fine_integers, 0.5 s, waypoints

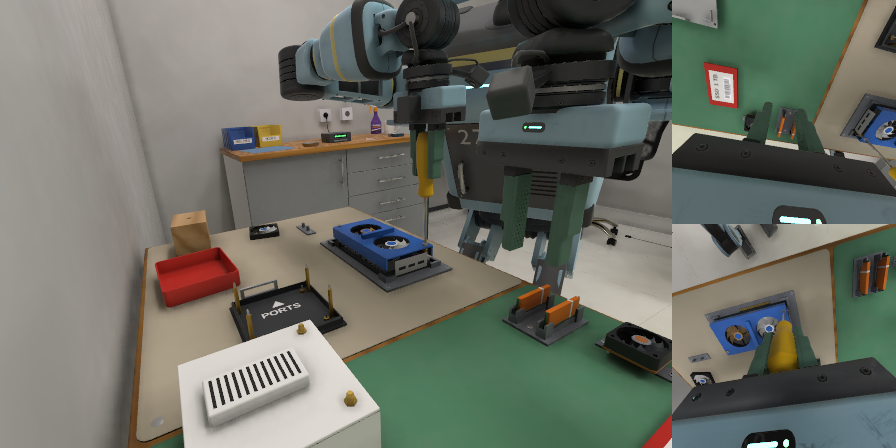R 421 -19 177, -2 1 -100, 37 93 0, 27. L 578 176 145, 0 -1 -100, -35 -94 1, 33. Base. Camera 912 239 274, -69 -65 -32, -67 74 -6
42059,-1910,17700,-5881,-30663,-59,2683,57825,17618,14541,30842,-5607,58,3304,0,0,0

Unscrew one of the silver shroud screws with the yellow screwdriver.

42067,-1941,17450,12185,-28792,-7,0,57851,17667,14612,30860,-5504,31,3304,-6,0,-1
